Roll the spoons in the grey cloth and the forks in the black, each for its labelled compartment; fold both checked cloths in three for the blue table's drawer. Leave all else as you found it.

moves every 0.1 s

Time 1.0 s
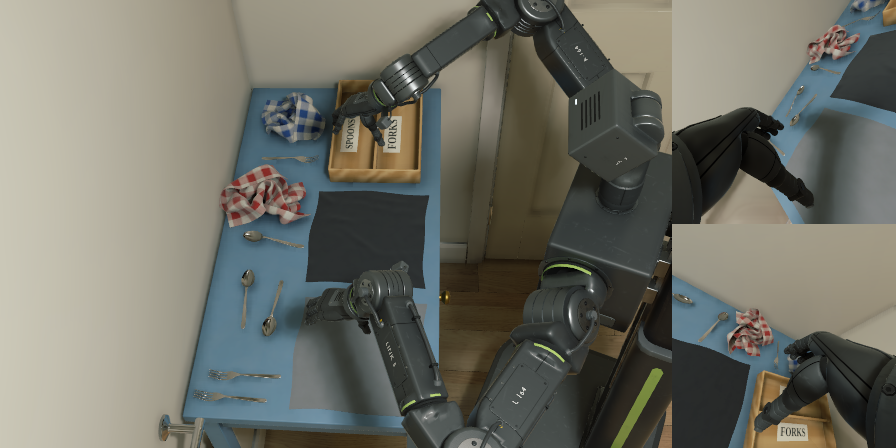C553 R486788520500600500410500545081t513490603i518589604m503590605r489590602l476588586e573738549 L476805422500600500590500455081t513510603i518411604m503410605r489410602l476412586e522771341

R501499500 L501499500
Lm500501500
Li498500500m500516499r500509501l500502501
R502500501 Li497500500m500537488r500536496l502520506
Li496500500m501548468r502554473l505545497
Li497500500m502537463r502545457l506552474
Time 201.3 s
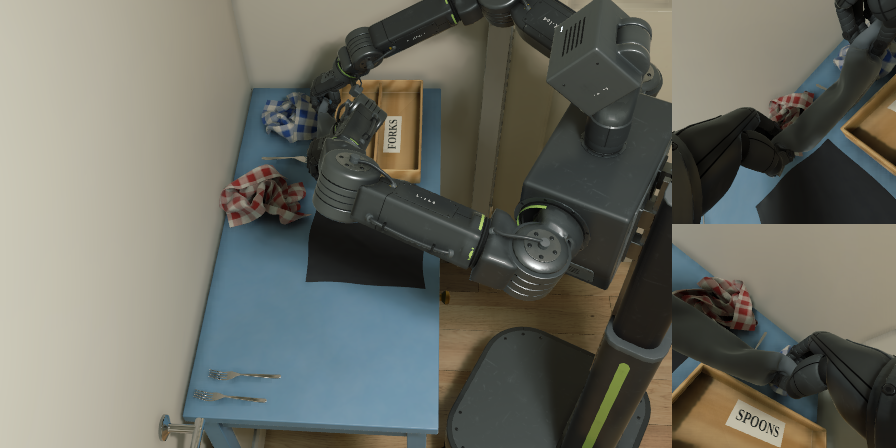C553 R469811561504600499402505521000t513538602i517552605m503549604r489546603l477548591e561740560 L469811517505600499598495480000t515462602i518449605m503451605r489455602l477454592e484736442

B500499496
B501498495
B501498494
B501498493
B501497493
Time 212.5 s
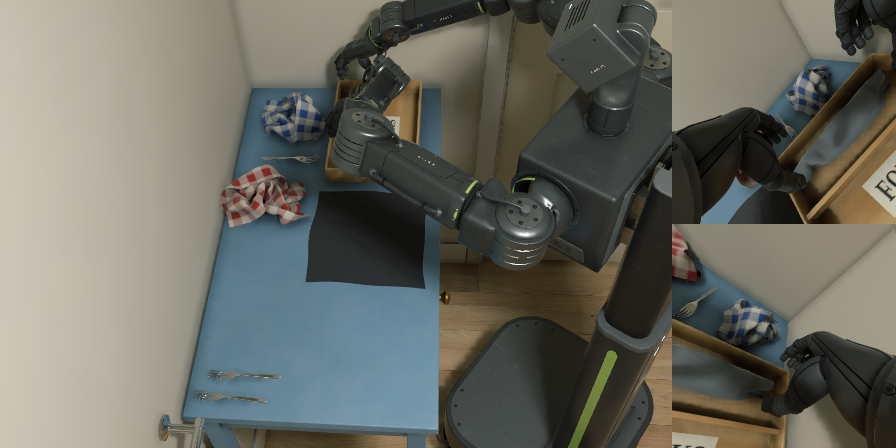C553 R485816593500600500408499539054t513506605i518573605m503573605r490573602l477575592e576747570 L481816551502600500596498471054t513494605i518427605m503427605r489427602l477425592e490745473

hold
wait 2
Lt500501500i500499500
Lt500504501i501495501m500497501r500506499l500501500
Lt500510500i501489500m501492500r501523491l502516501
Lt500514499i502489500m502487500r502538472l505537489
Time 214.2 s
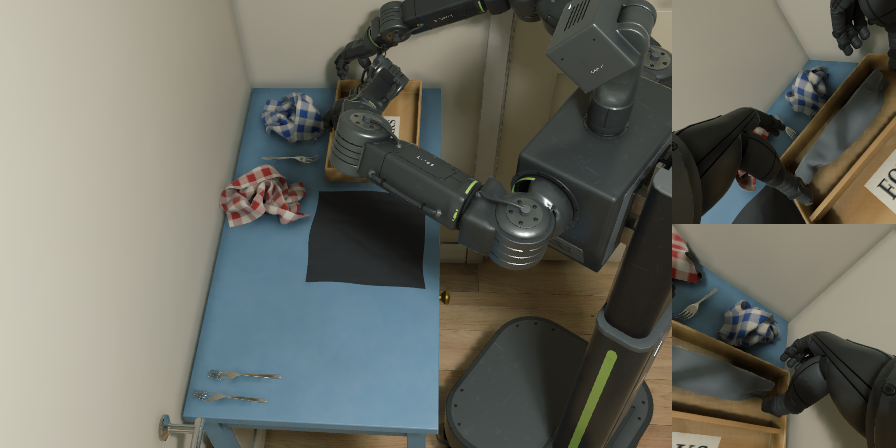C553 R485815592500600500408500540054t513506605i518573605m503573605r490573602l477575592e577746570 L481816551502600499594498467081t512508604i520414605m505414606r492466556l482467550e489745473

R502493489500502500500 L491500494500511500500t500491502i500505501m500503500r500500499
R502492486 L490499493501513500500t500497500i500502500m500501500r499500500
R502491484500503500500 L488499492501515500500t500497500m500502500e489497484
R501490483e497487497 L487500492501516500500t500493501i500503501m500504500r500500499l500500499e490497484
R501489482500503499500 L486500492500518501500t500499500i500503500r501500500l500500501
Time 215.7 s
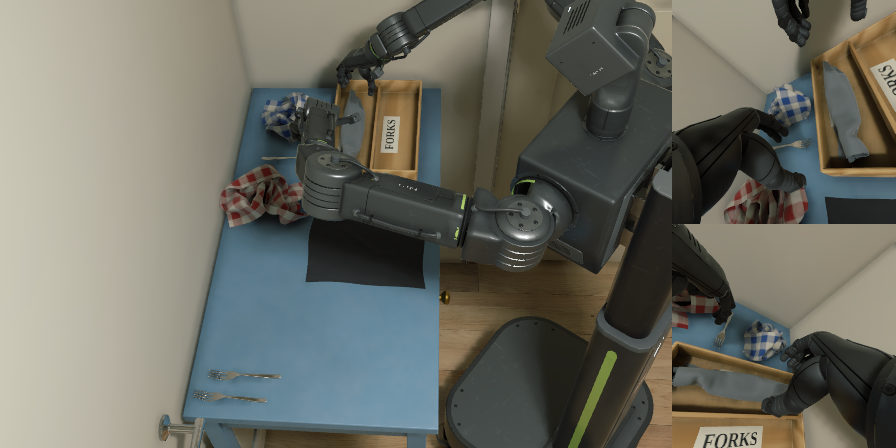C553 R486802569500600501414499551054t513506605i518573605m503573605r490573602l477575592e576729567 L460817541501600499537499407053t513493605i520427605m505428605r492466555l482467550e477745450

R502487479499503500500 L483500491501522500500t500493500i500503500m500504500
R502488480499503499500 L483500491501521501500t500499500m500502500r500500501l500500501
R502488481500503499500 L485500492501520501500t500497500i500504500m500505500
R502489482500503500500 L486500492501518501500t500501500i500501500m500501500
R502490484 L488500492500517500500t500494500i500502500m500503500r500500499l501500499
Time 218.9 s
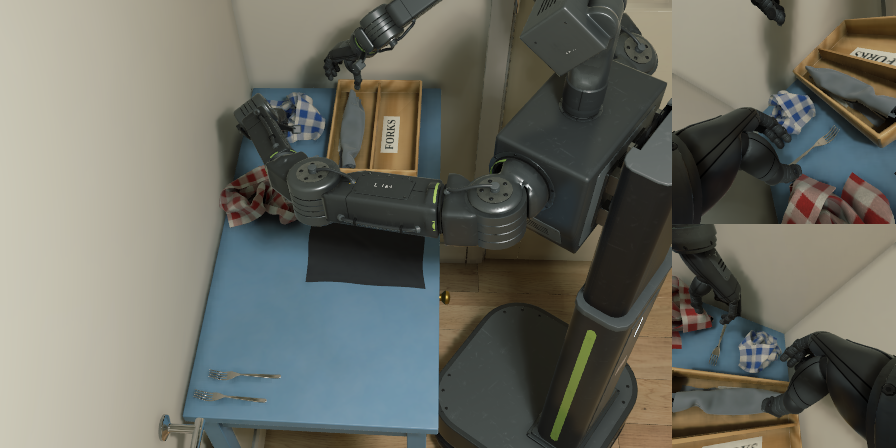C553 R478794570500600500418500557054t513506605i518573605m503573605r490573602l477575592e566723576 L440818549500600500490500400031t513482605i520438605m505438606r492466556l482467550e468759461

B522493500
hold
hold
hold
hold
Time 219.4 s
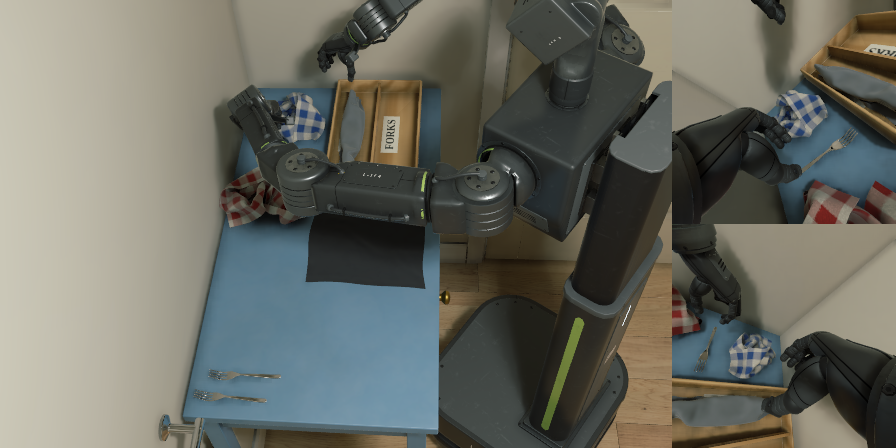C553 R476793573500600501418499557054t513506605i518573605m503573605r490573602l477575592e563722581 L438817553499600500490500400031t513482605i520438605m505438606r492466556l482467550e465758464

hold
hold
hold
hold
hold
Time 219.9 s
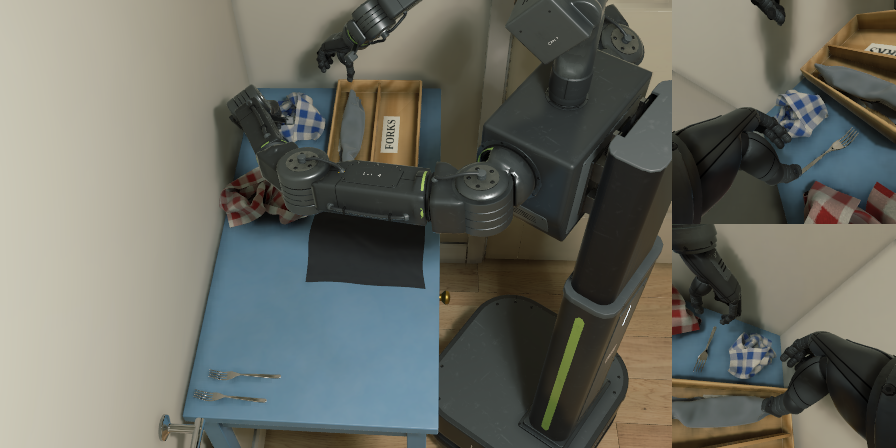C553 R475794574500600500418500557054t513506605i518573605m503573605r490573602l477575592e563722581 L437817553500600500490500400031t513482605i520438605m505438606r492466556l482467550e465758465

hold
hold
L501503500i500501500m500501500
L502508499
L502516499
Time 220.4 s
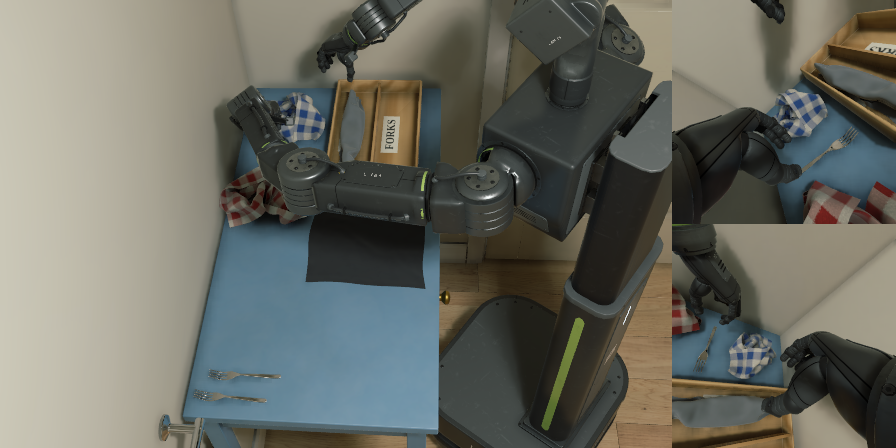C553 R475794574500600500418500557054t513506605i518573605m503573605r490573602l477575592e563722581 L437818553500600500490500400031t513482605i520439605m505439606r492466556l482467550e465759465

L502522499t500499500i500501500m500501500
L502526500
L502526500
L503522500
L502517499
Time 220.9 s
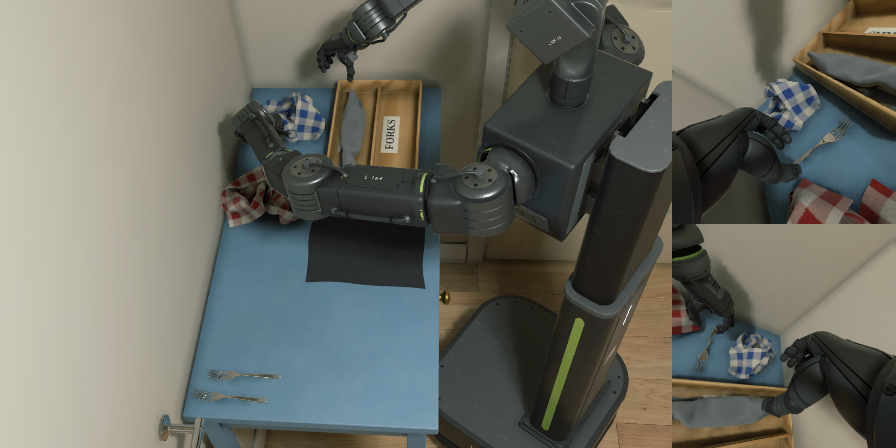C553 R475794574500600500418500557054t513506605i518573605m503573605r490573602l477575592e563722581 L438829554500600500490500400029t513481605i520440605m505440605r492466556l482467550e467765467

hold
L502504500
L502500500500501500500
hold
hold
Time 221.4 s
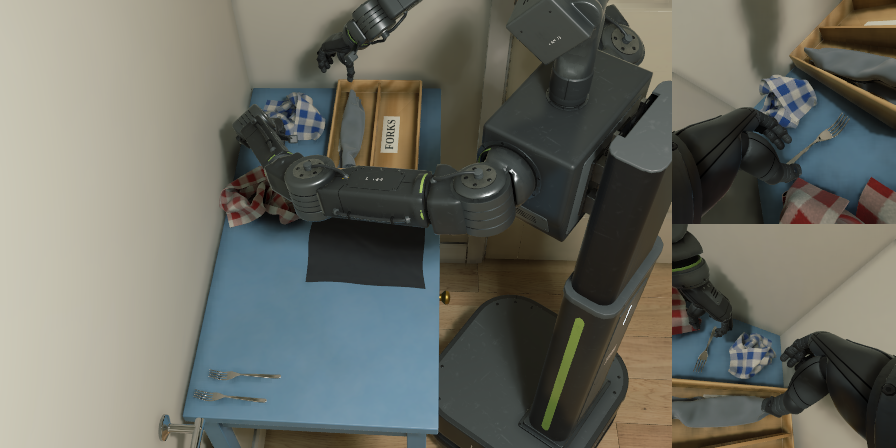C553 R475794574500600500418500557054t513506605i518573605m503573605r490573602l477575592e563722581 L438831554500600500489500401029t513481605i520440605m505440605r492466556l482467550e468767468

hold
L501501501t500499500i500501500m500501500
L501504503t500498500
L501509506i500502500m500501500
L502512507500501500500i500501500
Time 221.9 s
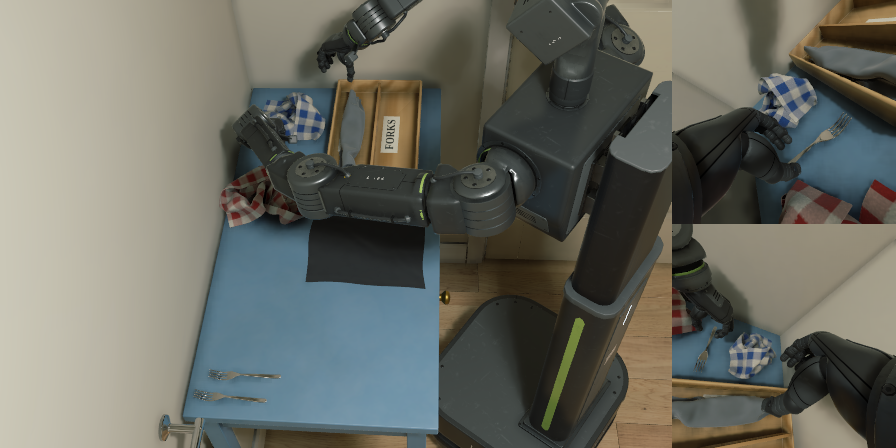C553 R475794574500600500418500557054t513506605i518573605m503573605r490573602l477575592e563722581 L438833555500600500489500401026t513480605i520441605m505441605r492466556l482467550e469768470

L502513507i500501500m500501500
L502513506
L502512503
L503511501
L502508499
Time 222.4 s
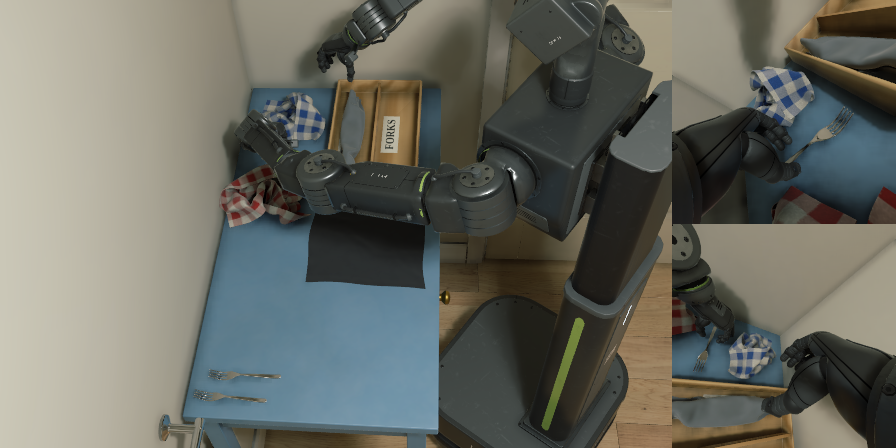C553 R475794574500600500418500557054t513506605i518573605m503573605r490573602l477575592e563722581 L438839557501600500488500401025t513480605i520442605m505442605r492466556l482467550e472772476

L502508499
L501506499
L501504499
hold
L502500499
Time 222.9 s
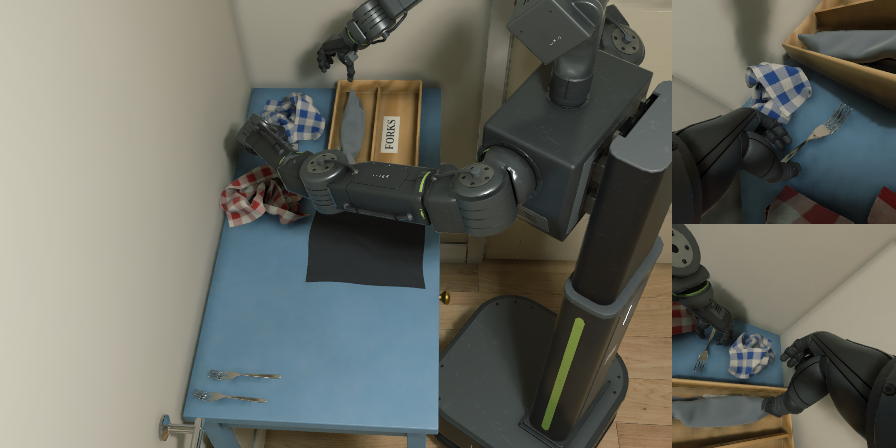C553 R476794574500600500418500557054t513506605i518573605m503573605r490573602l477575592e563722581 L438841557500600500489500401025t513480605i520442605m505442605r492466556l482467550e474774477

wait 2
Lt500497500i500501500m500501500
Lt500492498i500503499m500503499r500500499l500500499
Lt501488497i500506499m500506498r500500497l501500498
Lt501486496i500506498m500506498
Lt500493498i500503499m500503499l501500498
Lt500496499i500503500m500502500r500500498l501500498
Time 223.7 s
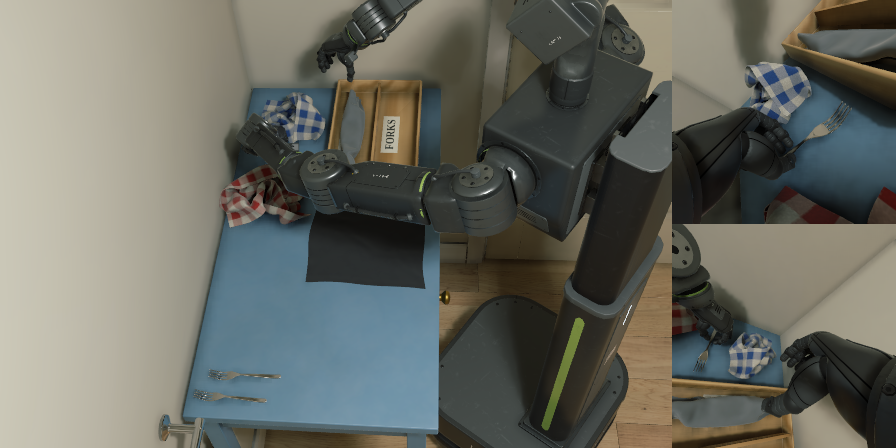C553 R475794574500600500418500557054t513506605i518573605m503573605r490573602l477575592e563722581 L438842557500600500488500401006t514467602i520448604m505448604r492466553l483467548e474774477

Lt500498500m500502500r500500498
Lt499508503i500497502m500499502r500500503l500500502
Lt499506502i500498501m500498501r500500503
Lt499507502m500498501r500500502l500500501
Lt500501500i500499500m501500500r500500501l500500501
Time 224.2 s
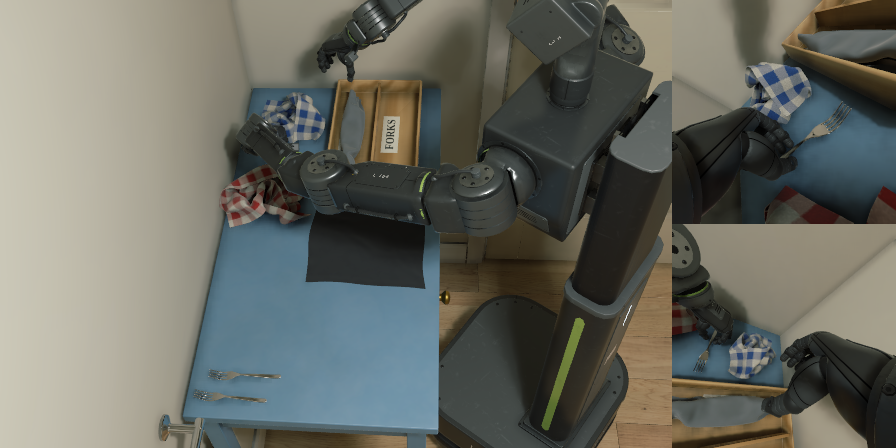C553 R475794574500600500418500557054t513506605i518573605m503573605r490573602l477575592e563722581 L438841557500600500488500401012t513472604i519448605m505447605r492467555l482467549e474774477

Lt500496499i500502499m500503499r500499500
Lt501491498i500504499m500505499r500500498l500499498
Lt501489497i500505499m500505498l500500498
Lm500503499r500500497l501500498
Lt500496499l500500498
Lt500500501i500501500m500501500r500500498
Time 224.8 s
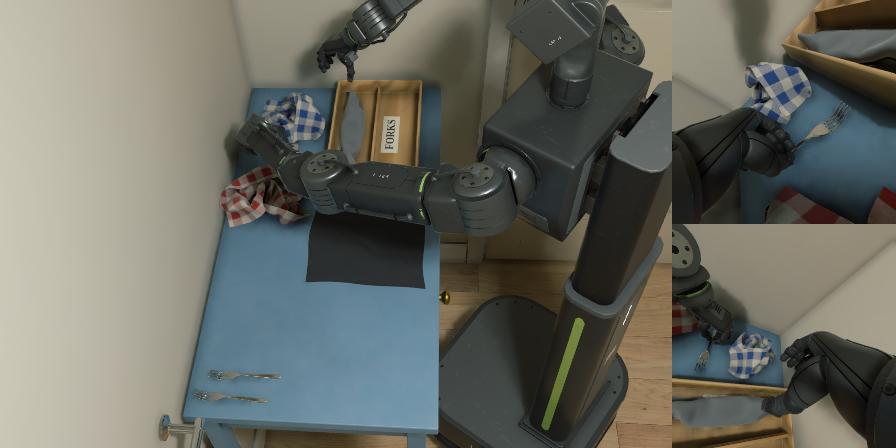C553 R475794574500600500418500557054t513506605i518573605m503573605r490573602l477575592e563722581 L438841557500600500488500401001t513465602i520451604m505451604r492466552l482467547e474774477

Lr500500498
Li499502500r500499498l500499499
Lt500498499m500502500
Li499503499
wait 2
L502498498
L502496498i500502500
L501493498t501497500
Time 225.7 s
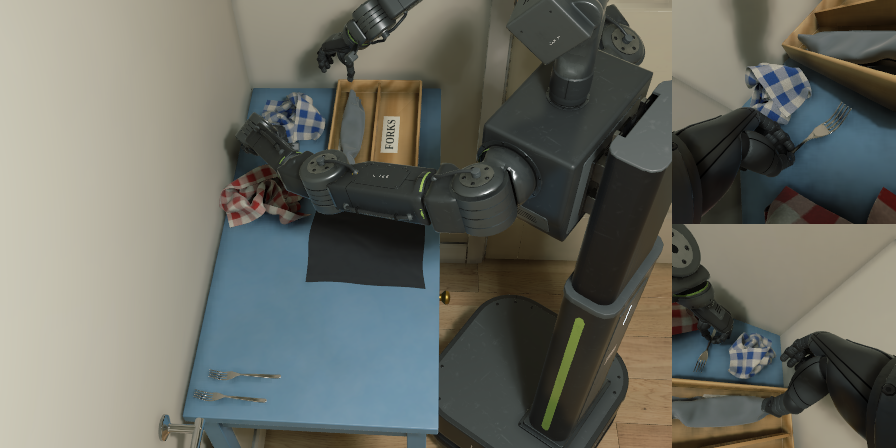C553 R475794574500600500418500557054t513506605i518573605m503573605r490573602l477575592e563722581 L438841557500600500488500401000t513465603i519453604m505452604r492465550l482466545e474774477

L501489498
L502486499t500498500m500501500
L502484499t500497499i500502500m500502500
L502483499t499504502i501500501m500500502r500501506l500501505e495489499
L501483499t499501502i501503501m500503501
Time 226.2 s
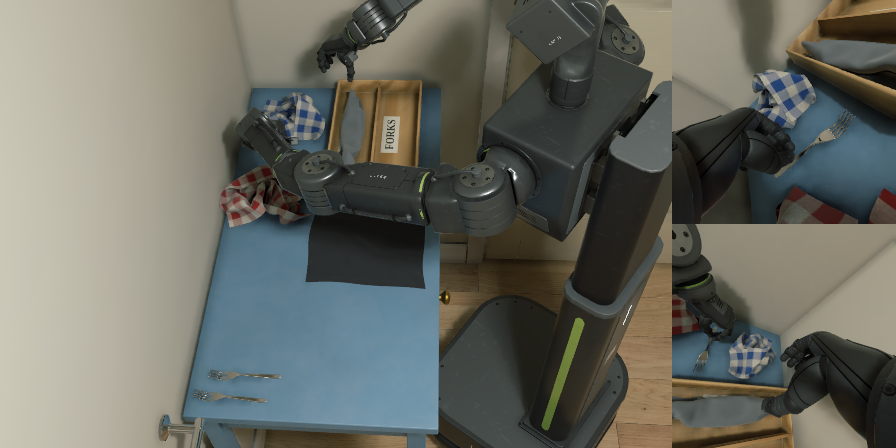C553 R475794574500600500418500557054t513506605i518573605m503573605r490573602l477575592e563722581 L438836557500600500488500401000t513463603i519454605m505454604r492466551l482466546e471771474

L501483499i501504501m500504501
L502485499t500499499i500502499m500502499
Lt501493497i499505498m500504498r500500499l500500499
Lt501488496i498506498m499506497r500500497l501500498
Lt501492498i499504499m499504499
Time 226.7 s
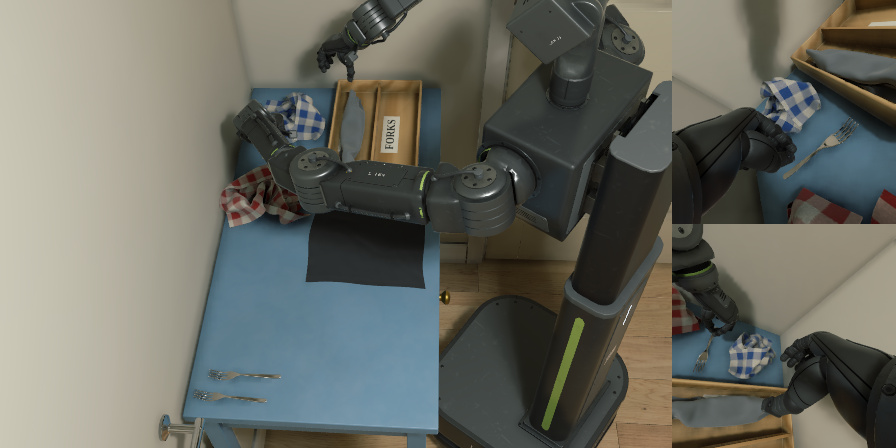C553 R475794574500600500418500557054t513506605i518573605m503573605r490573602l477575592e563722581 L438831557500600500488500401000t513463604i520457605m506457605r492466554l482467549e470767473

Lt501496499i499502499m500502499
L502500499t501498499i500501499m500501499l500500499
L503500499t500499500i500500499m500501500r500500501l500500501
L505502499t500506500i500495500m500495500r500500502
L506503498i500494500
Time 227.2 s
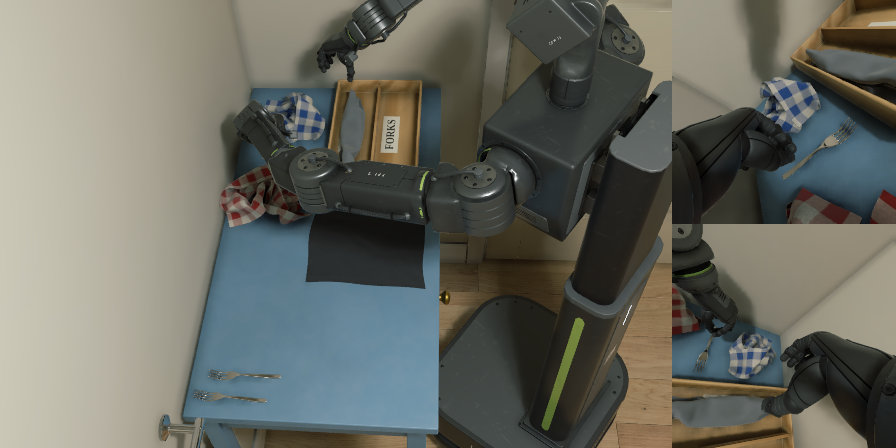C553 R475794574500600500418500557054t513506605i518573605m503573605r490573602l477575592e563722581 L438831557500600500488500401000t512465604i520456605m505456605r492467554l482467549e470767472

L508505498t500507500m500494500l500500501
L509506498i500496500r499500501
L509508499t500506500i500495500m500495500
L509508499500501500500t500504500
L507508499t500506500i500494500m500494500
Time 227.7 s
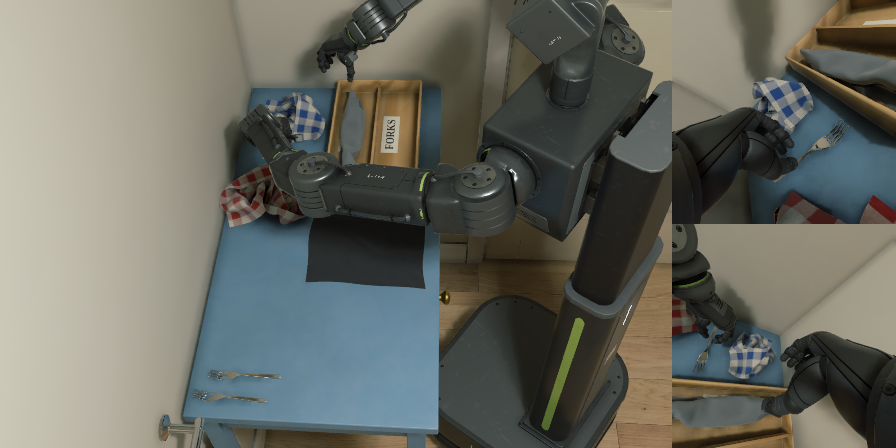C553 R475794574500600500418500557054t513506605i518573605m503573605r490573602l477575592e563722581 L441835557500600500488500401013t512473604i520448605m505448605r491467555l482467550e469769471

L506508498t500505500i500495500m500495500
L504508499
L503509499
L502509499
L502510499
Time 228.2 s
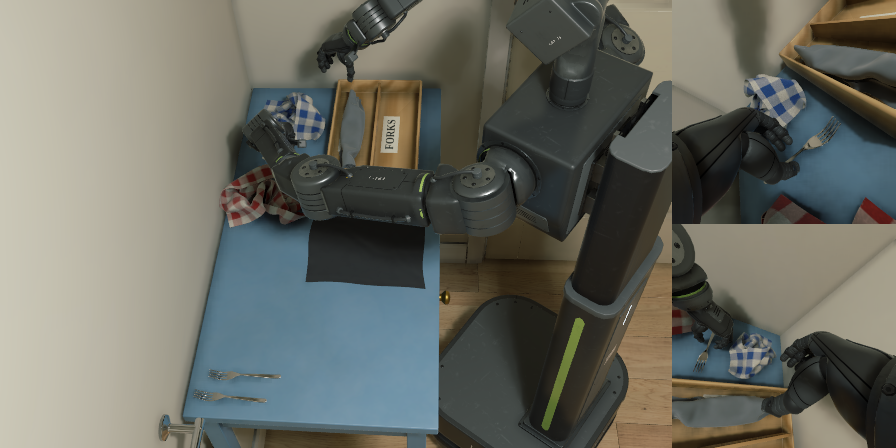C553 R475794574500600500418500557054t513506605i518573605m503573605r490573602l477575592e563722581 L442839556500600500488500401022t512478604i520443605m505443605r491467555l482467550e470771472

L502508499
L502506499
L501504499
hold
hold
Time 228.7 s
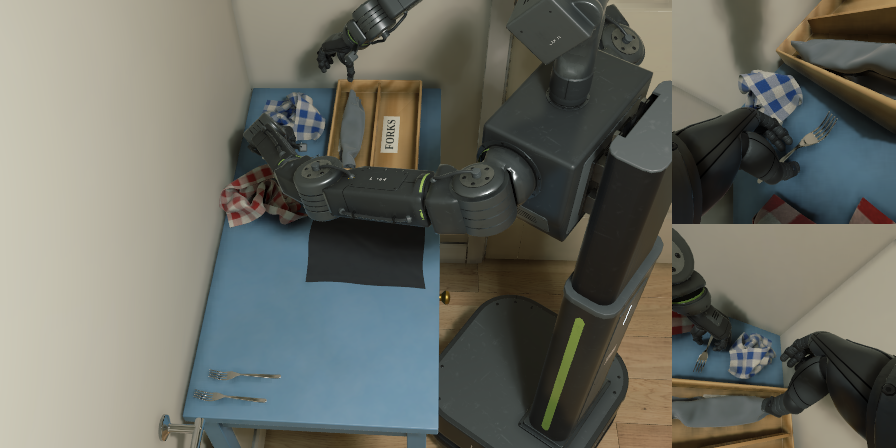C553 R476794574500600500418500557054t513506605i518573605m503573605r490573602l477575592e563722581 L442841557500600500488500401022t512478604i520443605m505443605r491467555l482467550e471773473

hold
Li500499500
Lt500499500
Lt501494499i500502500m500502499r500500499
Lt501491498i499504499m500504499r500500497l500500498
hold
Lt500494499l501500498
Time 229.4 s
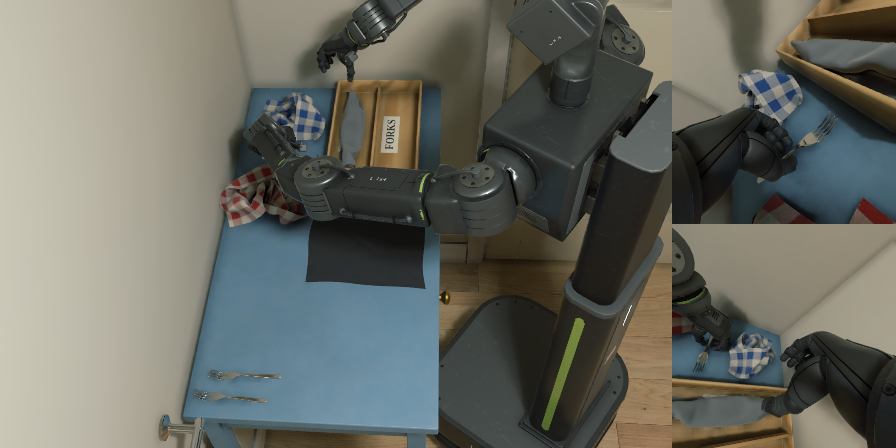C553 R475794574500600500418500557054t513506605i518573605m503573605r490573602l477575592e563722581 L442841557500600500488500401012t513471603i519445604m505447604r491467553l482467548e471773473

Li500502500m500501500r500500498l501499498
Lt500498500m500501500r500500498
Li500502500m500502500r500500498l500500498
Lt500498500i500503500r500500498l500500498
Lm500502500r500500498
Lt500498500r500499498l500500498
Lt500498500i500503500m500502500r500499498l500499498
hold
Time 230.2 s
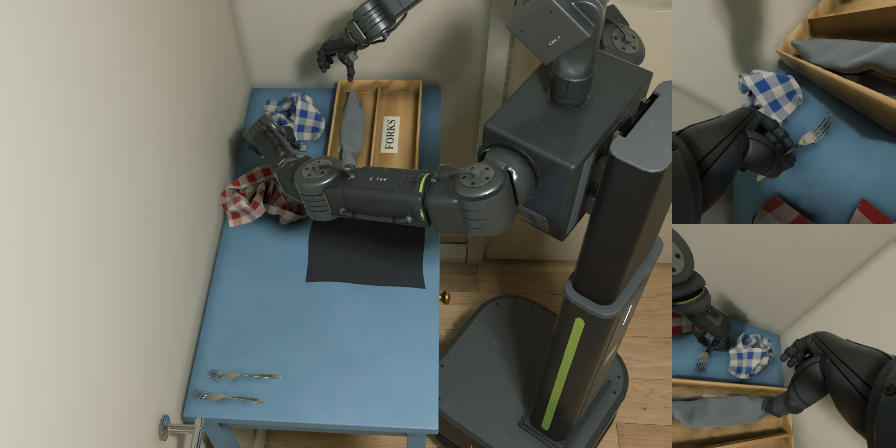C553 R476794574500600500418500557054t513506605i518573605m503573605r490573602l477575592e563722581 L442841557500600500488500401005t513467603i520448604m505450604r492466549l482466544e471773473

Lt500498500m500502500r500499499
Lt500497499i500503499m500503499
Li500502500r500499499
Lt500496499m500503499r500499499
hold
Lr500499500
Li500502500m500503499
hold
Lm499504499
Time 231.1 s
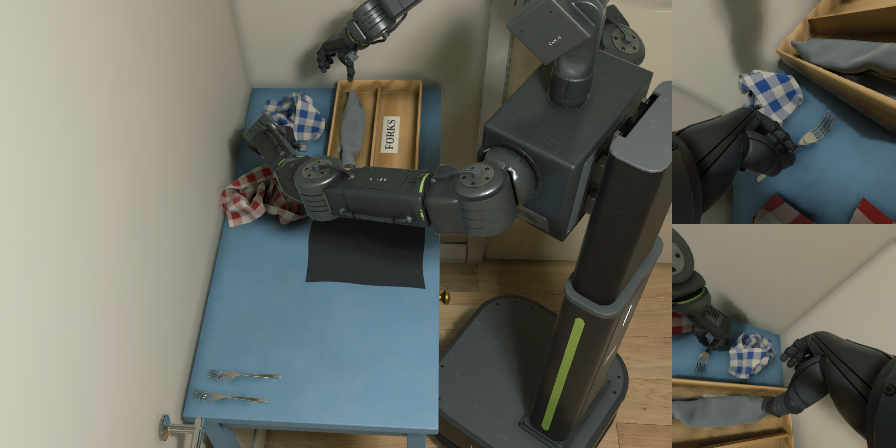C553 R476794574500600500418500557054t513506605i518573605m503573605r490573602l477575592e563722581 L442841557500600500488500401002t513466603i520451605m505451604r492464547l482465543e471773473

Lt500495498
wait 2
L501499499
L501497499t501495499i499502499
L501493499
L502490499
L502487499t500497499
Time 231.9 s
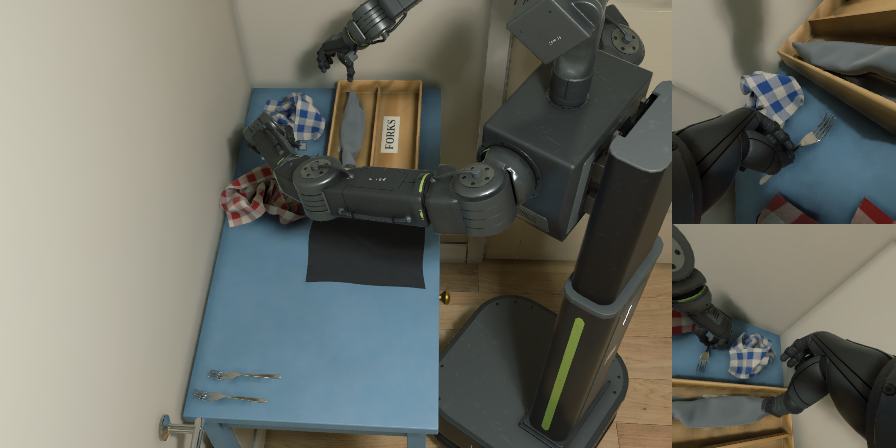C553 R475794574500600500418500557054t513506605i518573605m503573605r490573602l477575592e563722581 L442840557500600500488500401000t514463602i519453604m505454604r492464547l482465543e471772472

L502487499i500502500
L502486499t500498499m500501500
L501487499t499502502i501501501m501501502r500502508l501502507
L501490499i501502501m501501502
L501492499t499501502i501503500m501503501
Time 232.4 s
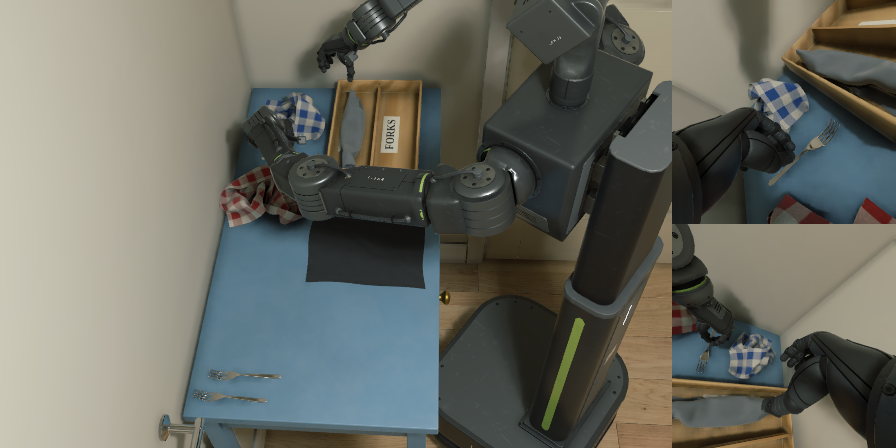C553 R475794574500600500418500557054t513506605i518573605m503573605r490573602l477575592e563722581 L442835556500600500488500401000t513464604i520454605m505455605r492466553l482467548e469769470

Lt500499501i500505500m500503500l500500502
Lt500496499i499502499m500503499
Lt501490496i498505498m499505497r500500498l500500498
Lt500495498i499502499m500503499
Lt500495498i500503499
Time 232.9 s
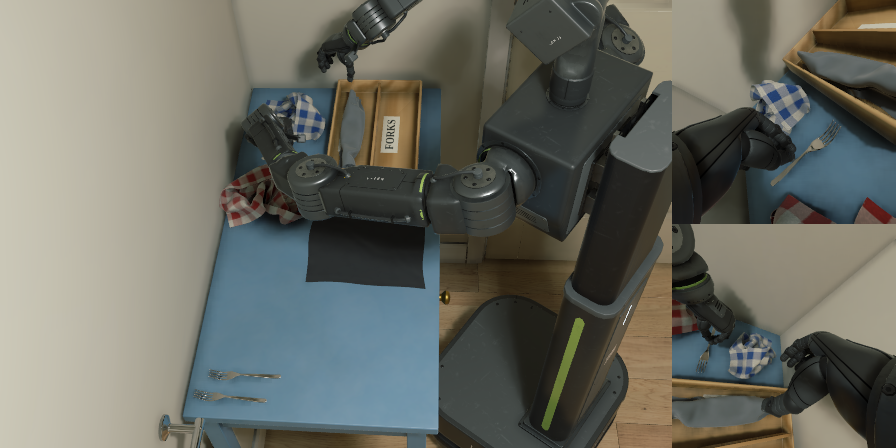C553 R475794574500600500418500557054t513506605i518573605m503573605r490573602l477575592e563722581 L442834556500600500488500401000t513463604i520456605m506457605r492466553l482467548e469769470

Lt500498500i501499501m500503499r500500499
Lt499511502i502486503m498509490
Lt499525503i497469502m498512476r500500501
Lt498538500i494461498m498508464r500500502l500500501
Lt500536497i492468496m500499468
Lt501526496m502496483r500500502l500500502
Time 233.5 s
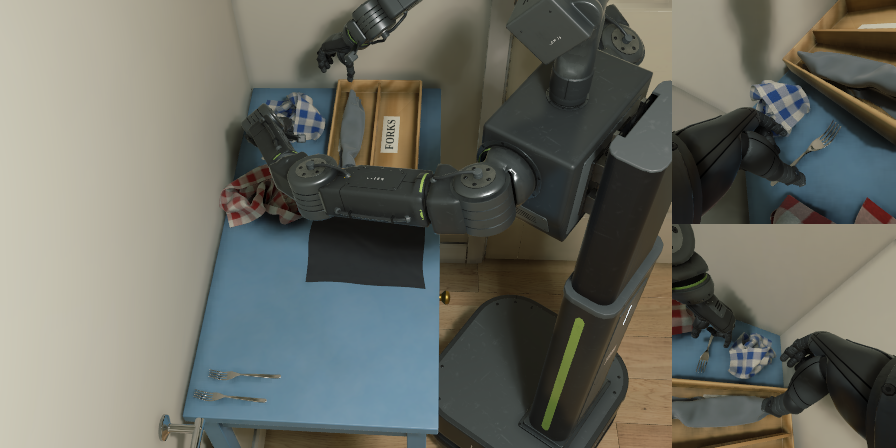C553 R475794574500600500418500557054t513506605i518573605m503573605r490573602l477575592e563722581 L442834556500600500488500401042t512497606i516418606m504468570r492466554l482467549e469769470

Li497493498m501496492
Lm501498497
Lt500499500i499502500
hold
Lt500496501i500499500
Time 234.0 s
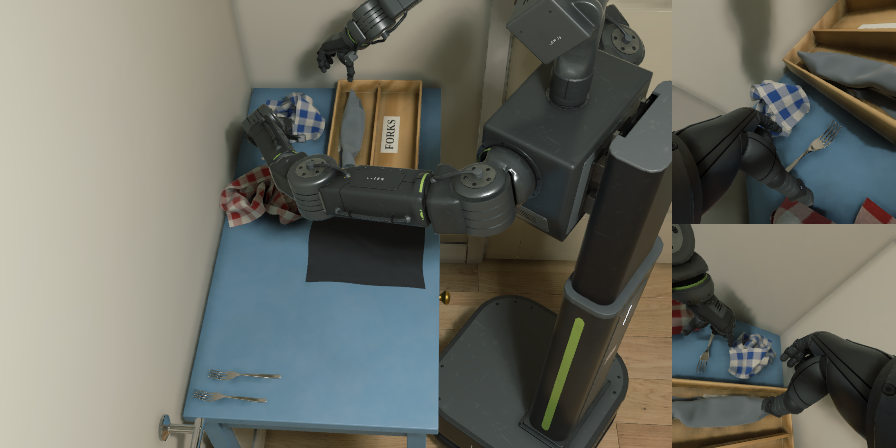C553 R475794574500600500418500557054t513506605i518573605m503573605r490573602l477575592e563722581 L442834556500600500488500401057t513509604i513414604m505463562r492466556l482467550e469769470

L501499499i500502501
L501500499t499496501i500505501
Lt500496501i500507502
L501501500t500499500i500501500
L500501500t500496498i500503497
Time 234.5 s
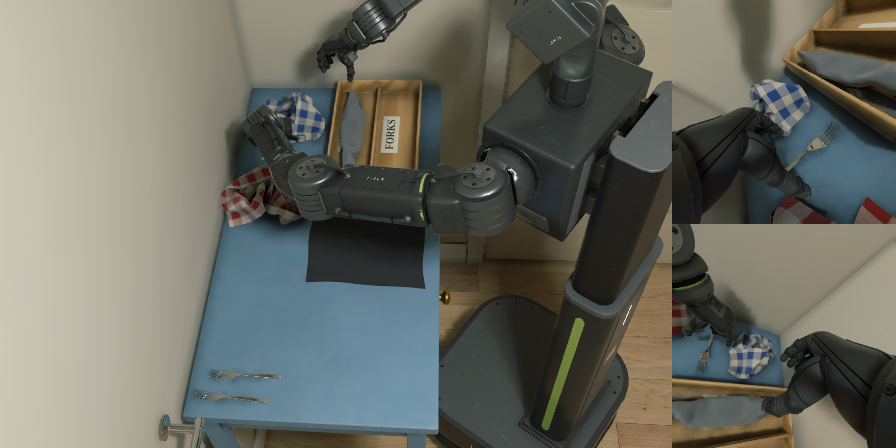C553 R475794574500600500418500557054t513506605i518573605m503573605r490573602l477575592e563722581 L442834556500600500488500401051t513504605i513418606m505463562r492466556l482467550e469769470

L500501500t500496496i500503496
L499501499t500495495i500505494
L499502499t500496496i500503497
Lt500495500i500505500m500500499r500500499l500500499
L500502500t500499498i500502497m499500500r499500500l501500500
